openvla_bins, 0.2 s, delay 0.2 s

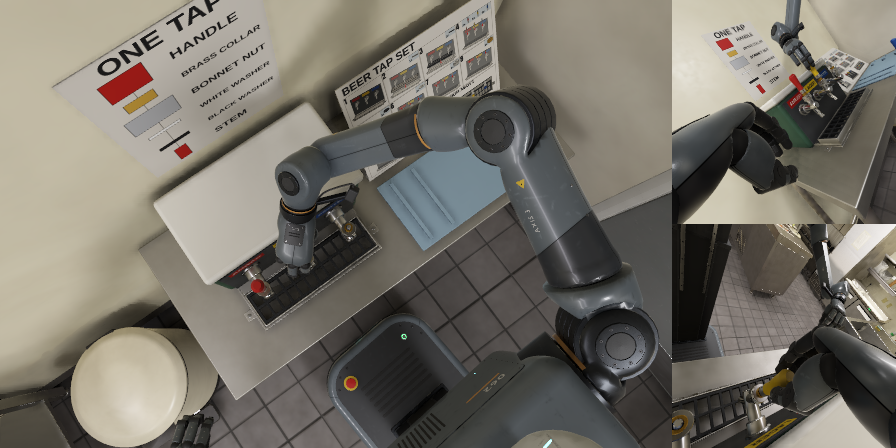R -62 57 1056, 0 18 98, -21 96 -18, 16, tips 17 30 123, 25 64 124, 6 62 124, -13 40 63. L -261 413 1071, 6 -36 93, -6 93 36, 22, tips 17 -27 123, 25 -66 124, 6 -66 125, -14 -66 121. Base. Camera 2107, 0 -19 -98

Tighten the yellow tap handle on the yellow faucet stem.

127 128 128 128 144 211 4 128 128 128 128 128 128 128 128 128 128 128 126 128 128 128 128 128 128 59 128 128 128 128 128 128 128 128 128 128 128 128 128 128 128
